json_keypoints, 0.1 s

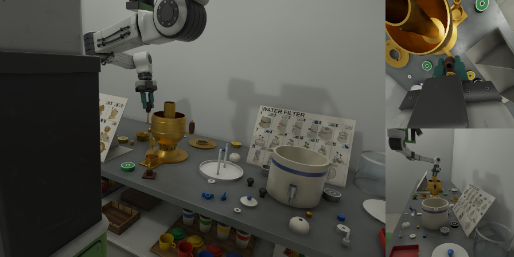R 670 349 225, -17 -30 -94, -87 50 0, 25. Base. Camera -268 -353 469, 86 42 -28, 45 -89 9
{"arm": {"points": [690.7, 384.2, 337.7, 689.7, 337.5, 224.9, 650.8, 360.0, 224.9]}, "base": [0.0, 0.0, 0.000]}

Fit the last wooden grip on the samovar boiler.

{"arm": {"points": [690.7, 384.2, 330.4, 679.1, 343.9, 217.5, 661.7, 353.9, 217.5]}, "base": [-0.1, -0.2, 0.000]}
